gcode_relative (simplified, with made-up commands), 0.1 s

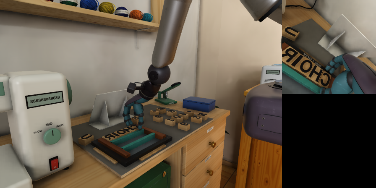R 537 79 807, 1 -2 -100, 100 0 1, 45, tips 15 16 125, 24 76 125, 6 75 126, -11 43 56, -22 41 51. Base. Camera 63 521 1062, 69 -70 -20, -72 -70 -1

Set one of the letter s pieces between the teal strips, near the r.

G91 G1 X0.0 Y0.0 Z0.0 A0.0 B0.0 C0.0 S46.5
M100 (thumb) -0.6 1.0 0.0
M100 (index) 0.0 1.1 0.0
M100 (ring) -0.2 -1.0 4.0
M100 (little) 0.1 -1.5 3.0
